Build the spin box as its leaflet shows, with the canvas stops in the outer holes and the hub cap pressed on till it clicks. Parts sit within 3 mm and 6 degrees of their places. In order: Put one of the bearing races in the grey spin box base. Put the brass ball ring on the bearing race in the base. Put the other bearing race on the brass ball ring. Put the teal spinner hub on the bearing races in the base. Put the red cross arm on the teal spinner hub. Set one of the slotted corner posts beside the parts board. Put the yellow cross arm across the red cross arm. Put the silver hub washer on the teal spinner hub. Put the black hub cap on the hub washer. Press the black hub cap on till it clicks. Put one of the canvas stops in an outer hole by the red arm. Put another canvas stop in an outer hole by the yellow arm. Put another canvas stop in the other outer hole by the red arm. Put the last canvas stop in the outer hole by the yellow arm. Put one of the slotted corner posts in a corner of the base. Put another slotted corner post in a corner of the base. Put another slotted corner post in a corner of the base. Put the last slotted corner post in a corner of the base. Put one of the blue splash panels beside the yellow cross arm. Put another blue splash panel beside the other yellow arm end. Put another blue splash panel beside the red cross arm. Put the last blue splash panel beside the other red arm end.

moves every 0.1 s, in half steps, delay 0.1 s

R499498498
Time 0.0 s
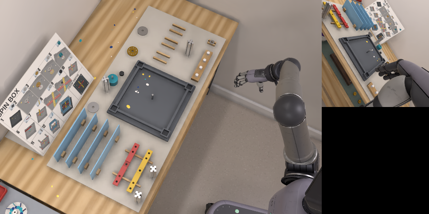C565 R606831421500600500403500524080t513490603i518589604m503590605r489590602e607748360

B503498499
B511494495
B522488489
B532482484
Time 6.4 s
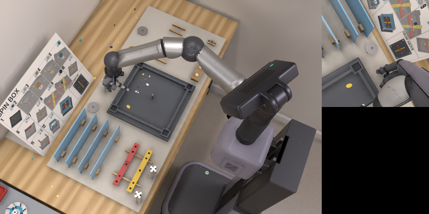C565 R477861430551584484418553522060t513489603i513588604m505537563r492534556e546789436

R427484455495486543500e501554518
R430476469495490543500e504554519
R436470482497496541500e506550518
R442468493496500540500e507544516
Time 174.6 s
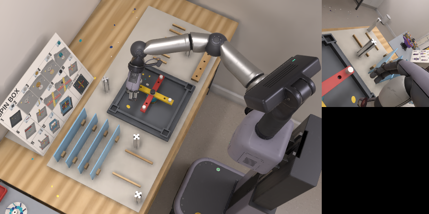C565 R497864427503600499472500404040t513513605i520566605m506566605r492534555e572809455

R505484364501464502500
R505488364500466504500e459496462
R505492367500466504500e458504457
R507498370499466503500
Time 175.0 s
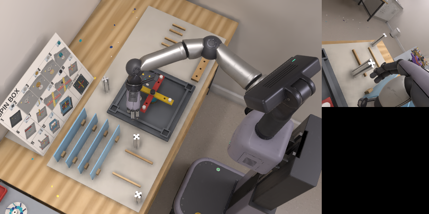C565 R498861405502600500492500400040t513513605i520566605m506566605r492534556e567806449

R506506380499468503500
R504516405499476503500
R502522433499484503500
R504518463
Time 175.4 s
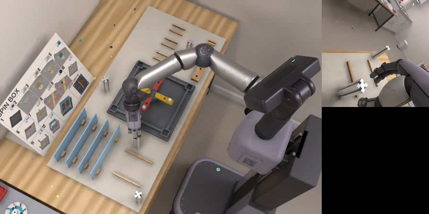C565 R498863387500600500508500400040t513513605i520566605m506566605r492534556e560807442

R504510484500496500500
hold
hold
hold
R499512498
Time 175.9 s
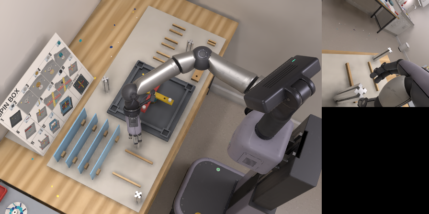C565 R498865384500600500511500401040t513513605i520566605m506566605r492534556e558809439

R500526500500502500500
R500538500
R500540500
R502542499
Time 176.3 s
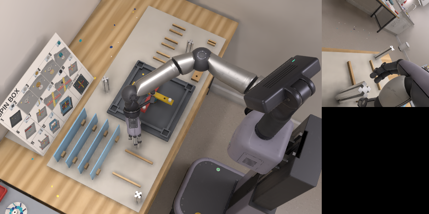C565 R498869384500600500510500401040t513513605i520566605m506566605r492534556e558810439

R501540497
R501532497
R501522497
hold
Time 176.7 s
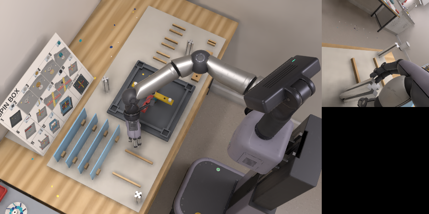C565 R498875384500600500510500401040t513513605i520566605m506566605r492534556e557813438

R502504499
hold
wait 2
Rt500506500i500495500m500495500
hold
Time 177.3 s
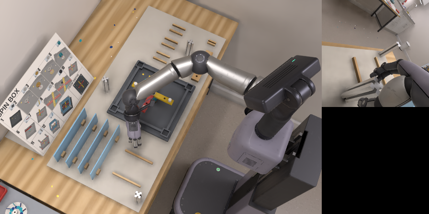C565 R498876384500600500510500401040t513513605i520566605m506566605r492534556e557814438

Ri500495500m500495500
Rt500505500i500495500m500495500
Rt500505500i500495500m500495500
Rt500505500i500495500m500495500
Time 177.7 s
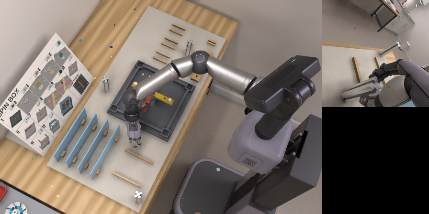C565 R498876384500600500510500401028t513519605i520560605m506560605r492534556e557814438

Rt500505500i500495500m500495500
Rt500500499i499495500m500495500
Rt500506498i499498499m500498499
Rt501515495i499495498m499496497r500500498
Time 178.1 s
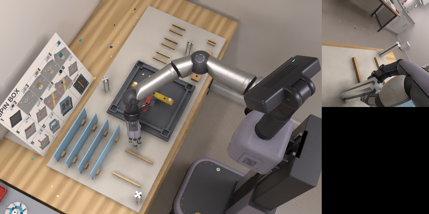C565 R498876384500600500510500401021t513521605i520555606m506555606r492534556e557814438

Rt502524492i499492497m499493496
Rt502523492i499490497m499491496r500500497
R501488497i498489497
R503474498m500490496r500500498
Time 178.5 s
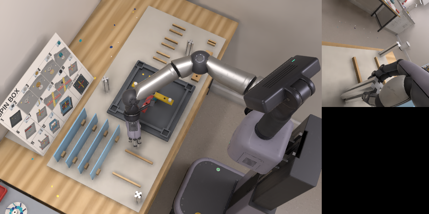C565 R498876384500600500510500401018t512525604i520555605m505556605r492534553e557814438

R514454503499506503500r500500498
R535440512497516507500t503520493r500500498e541468557
R559438521494526510500
R579446527492532514500r500500498
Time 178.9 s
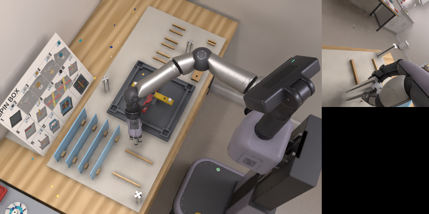C565 R500871385499600500507500400018t512525604i519555605m505555605r492534551e560811441

R590458530490536515500
R593468531489538516500
R595476530488540514500t502521493r500501498
R595482530488540514500
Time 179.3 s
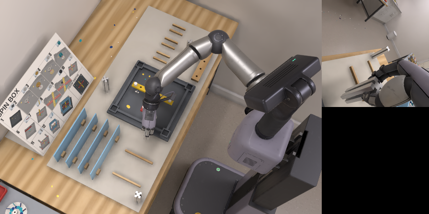C565 R513863390490599496488495401018t513524604i519555605m505555605r492534549e576804457

R594490528488538514500
R588498527489536513500e623496543
R575508520491530512500r499501499
R557518513493522509500
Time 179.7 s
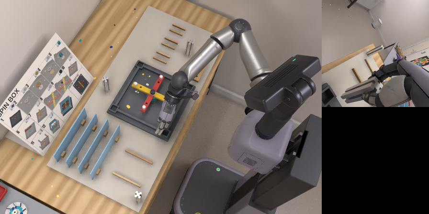C565 R527862396480598493467487407018t513525604i519555605m505555605r492535547e596801467

R534520506496514505500
R517516501
hold
R502502499500500500500
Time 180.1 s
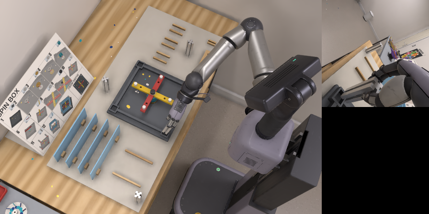C565 R534864398475597492458482411018t513525604i519555605m505555605r491536547e606802469

hold
hold
hold
hold
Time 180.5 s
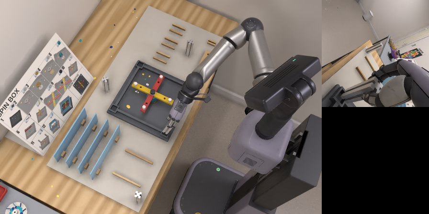C565 R535865398475597492458482411018t513525604i519555605m505555605r491536547e606803469

hold
R499500498
hold
Rt501520492i499489496
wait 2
R499506498497502499500
R497512499496502500500
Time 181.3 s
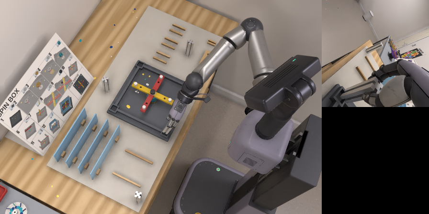C565 R535865398475597492458482411018t512524604i520555605m506555605r491536547e606803469

R497516499496502500500
R499514498
R501512497
hold
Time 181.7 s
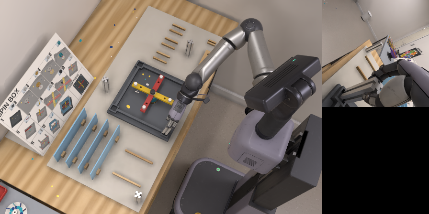C565 R534867398475596490457480412018t512524604i520555605m506555605r491536547e606804469

R503504498
R504502500
R508500502
R510500501
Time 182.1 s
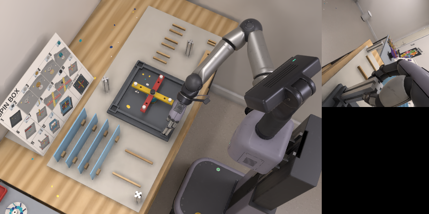C565 R535869398475596490457480412018t512524604i520555605m506555605r491536547e606804469

R506500499
R501500497502500496500
R490502494504500488500
R482504492507500480500
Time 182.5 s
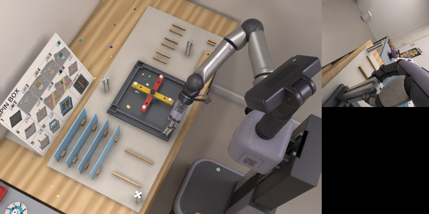C565 R536869398475596490457480412018t512524604i520555605m506555604r491536547e607805469

R473506490508500474500
R472508489508500474500t503520493
R473510490509500476500
R476510491508500479500
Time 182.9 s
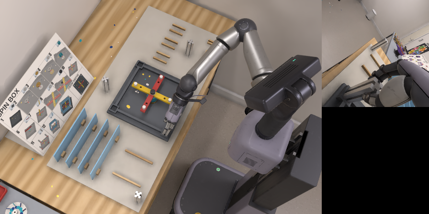C565 R532870397487599494455489411018t512524604i520555605m506555604r491536547e598802467

R482508492506500483500
R486506492504500488500
R491504493502500492500
hold
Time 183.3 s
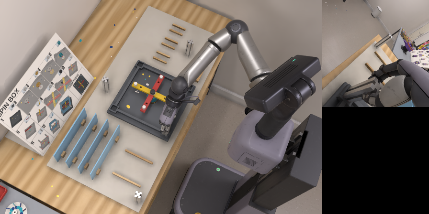C565 R529872396498600497454497411018t512524604i520555605m506555604r491536547e590801465

hold
hold
hold
Rt501511497i499495498m499495498
R501496497t501500500i500499500m500499500
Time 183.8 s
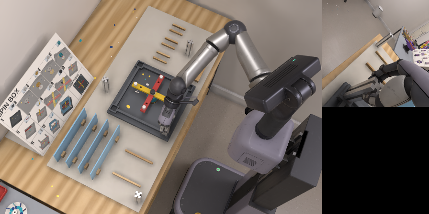C565 R529872396500600498454498411018t512524604i520555605m506555604r491536547e589801464

Rt500498500i500501500m500501500
R501492497t500498500i500503500m500503500
R501480497t500497500i500504500m500504500
R500464496t500492500i500508500m500508500r500499502
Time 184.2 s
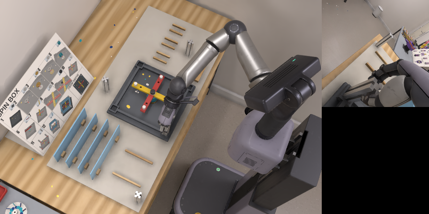C565 R529872396500600498454498411023t512521604i520557605m505557605r491536547e589801464

R493448481t500492500i500507500r500499504
R485438460500496500500m500505500r500500505e477474486
R472444426503494501500r500499505e443470467
R460458398503490501500i500501500r500499504
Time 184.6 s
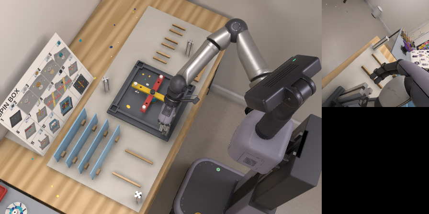C565 R528865394500600498455498411037t512514604i520564605m505564605r491535550e588798463

R452472380503490501500r501499504
R448482370500488500500
R449490367500488500500r500500501e397492410
R449494367500488500500e405500403
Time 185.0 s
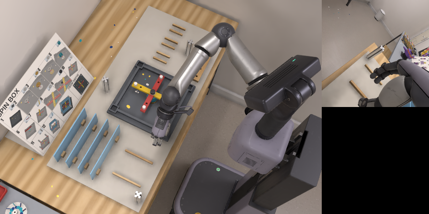C565 R521859377500600499460499408039t512513604i520565605m505565605r492534555e573793453

R451500366501490502500e411512397
R449502367501490502500e419518392
R449504367501488502500
R449508367501488502500
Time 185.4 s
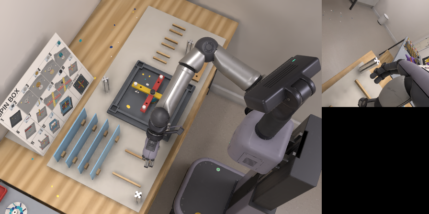C565 R512859355500600500466500406039t512513604i520565605m505565605r491534555e558794437

R451514371501488502500
R454520380501490502500
R464526408
R475528435499496503500
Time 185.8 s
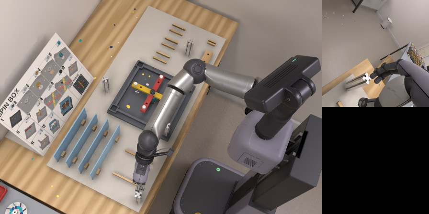C565 R504861334501600501472501404039t512513604i520565605m505565605r491534555e549799417

R487522466
R494514485498498501500
hold
hold
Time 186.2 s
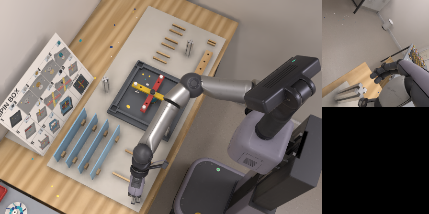C565 R501865326500600501474501403039t512513604i520565605m505565605r491534555e546803408

hold
hold
hold
R503498501
hold
hold
R501498502
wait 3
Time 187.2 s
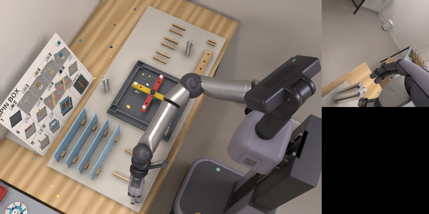C565 R501865326500600500475500403039t512513604i520565605m505565605r491534555e546803408

R503512498500502500500
R502524496
R502536496e499526498
R501540497
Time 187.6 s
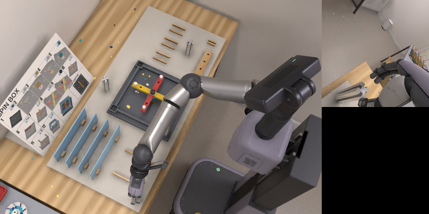C565 R501867326500600500474500404039t512513604i520565605m505565605r491534555e546804408

R500544500
R500542500
R502534499
R502520499
